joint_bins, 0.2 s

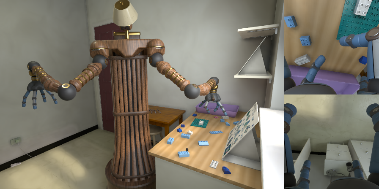R joints 17 65 75 123 -75 -115 -144, 230 -700 287, 0 0 -100, 98 17 0, 195, tips 0 -110 179, 109 0 179, 0 109 179, -109 0 179. L joints 24 59 96 112 -60 -97 -27, 140 742 100, -1 -1 -100, 34 -94 1, 55, tips 0 38 169, 146 0 157, 0 -37 169, -146 0 157. Torso joints 369. Base. Camera 1487 -11 566, -98 8 -20, 9 100 -4

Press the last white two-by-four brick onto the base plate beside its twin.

128 128 128 128 128 128 128 255 128 128 128 128 128 128 128 128 128 128 128 128 156 124 107 101 130 124 83 70 128 128 129 129 128 128 128 128 128 127 128 128 128 128 128 128
